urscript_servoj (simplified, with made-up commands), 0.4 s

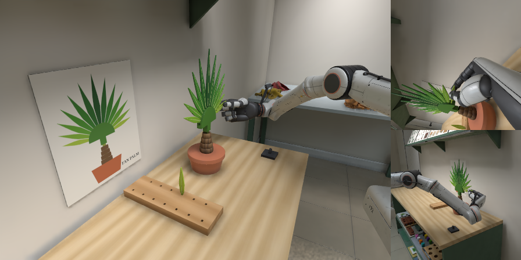R joints 61 77 48 53 118 -58, 619 -445 1023, 36 90 26, 93 -32 -17, 0, tips 22 56 176, 24 75 178, 9 64 89, -15 61 79, -31 60 72. Torso joints 539. Base. Camera 490 480 1315, 24 -88 -40, -96 -26 -1
servoj([1.0714, 1.3471, 0.8415, 0.9321, 2.0663, -1.0125])
rq_move(255)
set_thumb([0.022, 0.056, 0.176])
set_index([0.024, 0.075, 0.178])
set_middle([0.009, 0.064, 0.089])
set_ring([-0.015, 0.061, 0.079])
set_little([-0.031, 0.060, 0.072])
set_torso([0.539])
set_base([0.000, 0.000, 0.0000])

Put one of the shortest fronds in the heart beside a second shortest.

servoj([1.0628, 1.3289, 0.8828, 0.9381, 2.0589, -1.0327])
set_thumb([0.025, 0.072, 0.171])
set_index([0.026, 0.060, 0.172])
set_ring([-0.014, 0.060, 0.079])
